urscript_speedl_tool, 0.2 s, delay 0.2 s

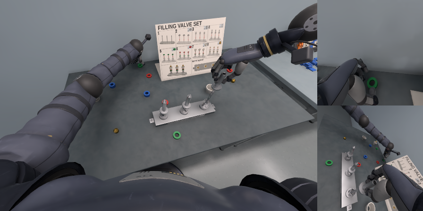R 238 293 313, -1 100 0, -92 -1 40, 9, tips 15 34 124, 23 58 125, 6 58 124, -10 43 56, -22 42 51. L -135 474 683, 24 94 24, 72 0 -69, 29, tips 16 -16 107, 16 -77 107, 6 -44 75, -10 -40 66, -22 -39 60. Base. Camera 504, 0 83 55, 100 0 0

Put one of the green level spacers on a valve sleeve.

speedl(in_tool([0.006, 0.003, 0.023, 0.02, 0.04, 0.00]), a=5) # right
rq_move(255) # right
set_thumb([0.000, 0.000, 0.000]) # right
set_index([0.000, 0.000, 0.000]) # right
set_middle([0.000, 0.000, 0.000]) # right
set_ring([0.000, 0.000, 0.000]) # right
set_little([0.000, 0.000, 0.000]) # right
speedl(in_tool([-0.013, -0.001, 0.039, 0.00, 0.00, 0.00]), a=5) # left
rq_move(177) # left
set_thumb([0.000, 0.000, 0.000]) # left
set_index([0.000, 0.000, 0.000]) # left
set_middle([0.000, 0.000, 0.000]) # left
set_ring([0.000, 0.000, 0.000]) # left
set_little([0.000, 0.000, 0.000]) # left
set_base([0.000, 0.000, 0.00])
